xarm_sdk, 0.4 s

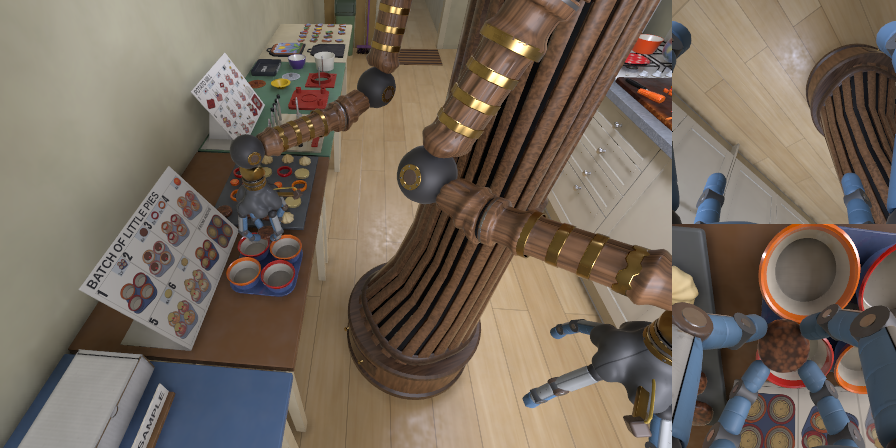R 551 -110 96, 0 -1 -100, 91 41 0, 49, tips 0 -34 178, 34 0 178, 0 34 178, -34 0 178. L 110 590 223, 0 0 -100, 97 -25 0, 195, tips 0 110 179, 110 0 179, 0 -110 179, -110 0 179. Base. Camera 580 623 841, -23 -66 -72, -94 34 -1
right.set_servo_cartesian([550.7, -110.0, 95.7, -179.7, 0.4, 114.4])
right.set_gripper_position(211)
right.move_thumb(0.0, -34.5, 177.7)
right.move_index(33.6, -0.2, 177.9)
right.move_middle(0.1, 33.6, 178.3)
right.move_ring(-33.8, -0.4, 178.3)
left.set_servo_cartesian([109.8, 589.5, 222.9, 179.9, 0.0, 75.5])
left.set_gripper_position(850)
left.move_thumb(0.0, 109.7, 178.9)
left.move_index(109.8, 0.0, 178.8)
left.move_middle(0.0, -109.8, 178.8)
left.move_ring(-109.8, 0.0, 178.8)
base.move(0.0, 0.0, 0.0)

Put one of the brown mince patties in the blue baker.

right.set_servo_cartesian([553.5, -13.9, 94.9, -180.0, -0.1, 114.5])
right.set_gripper_position(146)
right.move_thumb(0.0, -31.3, 176.4)
right.move_index(28.7, -1.2, 176.9)
right.move_middle(0.1, 27.3, 175.8)
right.move_ring(-27.3, -0.1, 175.9)
left.set_servo_cartesian([109.8, 589.6, 222.8, 179.9, -0.1, 75.5])
